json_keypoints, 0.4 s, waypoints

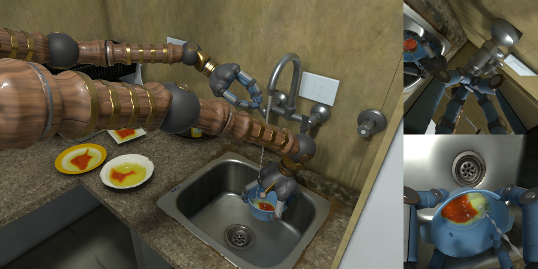R 818 -259 824, 0 29 -96, 71 68 21, 117, tips 0 -66 178, 66 1 179, 0 70 178, -67 0 179. L 920 -117 1123, 23 -85 -47, 97 20 11, 0, tips 0 6 176, 14 7 175, 1 -13 178, -15 1 177. Camera 125 -584 1589, 62 56 -55, 67 -74 0
{"right": {"points": [817.6, -293.5, 938.7, 769.8, -305.0, 809.7, 866.3, -212.4, 838.1], "thumb": [0.0, -66.5, 178.5], "index": [66.4, 1.2, 178.6], "middle": [-0.4, 69.8, 178.5], "ring": [-67.2, 0.3, 178.6]}, "left": {"points": [891.6, -14.7, 1179.6, 929.4, -114.9, 1124.5, 909.9, -119.0, 1122.2], "thumb": [0.0, 6.4, 176.4], "index": [13.5, 7.3, 174.7], "middle": [0.6, -13.4, 177.6], "ring": [-14.8, 1.5, 176.9]}}

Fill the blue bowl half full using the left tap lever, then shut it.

{"right": {"points": [817.5, -294.1, 939.0, 775.0, -300.3, 811.6, 860.8, -218.2, 836.8], "thumb": [-1.0, -60.2, 178.3], "index": [49.8, 7.3, 176.3], "middle": [-3.0, 46.7, 174.7], "ring": [-45.6, 7.4, 174.6]}, "left": {"points": [889.1, 3.3, 1153.1, 927.8, -103.9, 1114.1, 908.4, -108.5, 1112.5], "thumb": [0.0, -18.3, 157.5], "index": [-18.4, 0.2, 149.8], "middle": [-0.4, 25.7, 145.7], "ring": [22.2, 0.1, 147.3]}}
